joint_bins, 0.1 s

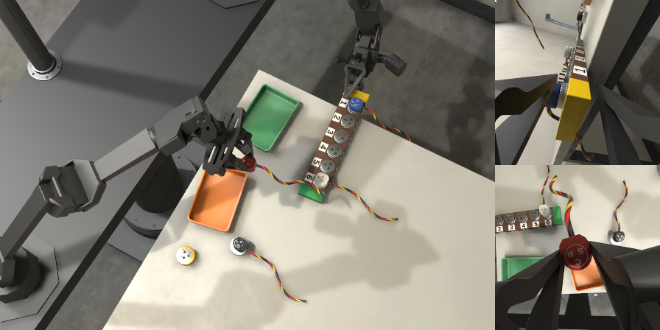R joints 59 41 34 159 -89 41, 424 -9 1042, 44 3 -90, 24 -97 8, 27. L joints -8 54 105 95 88 -69, 488 327 808, 24 -97 0, 0 0 -100, 45. Camera 834 -439 2690, -23 24 -94, 84 54 -7

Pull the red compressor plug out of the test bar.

128 128 128 128 128 128 66 128 128 128 128 128 128 176
